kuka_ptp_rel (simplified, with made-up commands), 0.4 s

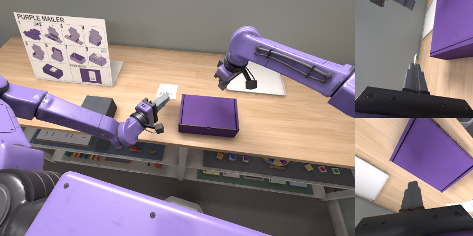R joints 99 18 78 78 -60 -87 30, 585 -24 1039, 16 9 -98, -81 57 -8, 0. L joints 101 62 33 132 152 -71 -117, 489 176 1007, 93 -35 -13, -14 -2 -99, 0. Torso joints 831. Base. Head 16 59. Camera 116 19 1531, 49 14 -86, 28 -96 0

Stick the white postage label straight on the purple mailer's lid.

R: PTP_REL {A1 -0.29, A2 -0.08, A3 -0.13, A4 0.00, A5 -0.40, A6 0.33, A7 0.00}
L: PTP_REL {A1 -24.59, A2 -7.54, A3 25.72, A4 -3.56, A5 6.75, A6 -4.37, A7 -13.95}
L: GRIP(0.0)
SET_torso({t1 3.4})
